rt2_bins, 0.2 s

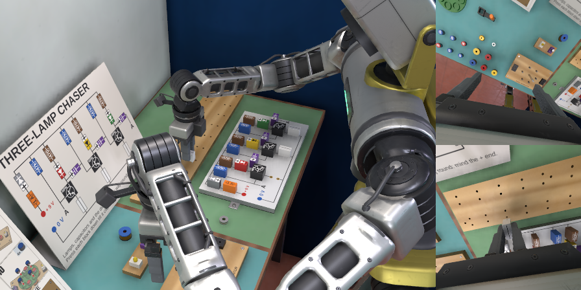R 444 -235 842, 0 0 -100, -25 -97 0, 15. L 408 206 1006, 0 0 -100, 0 -100 0, 110. Base. Camera 256 757 1704, 8 -77 -64, -99 -12 1

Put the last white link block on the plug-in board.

0 100 127 129 128 128 128 255 128 128 128 128 128 128 0 128 128 128
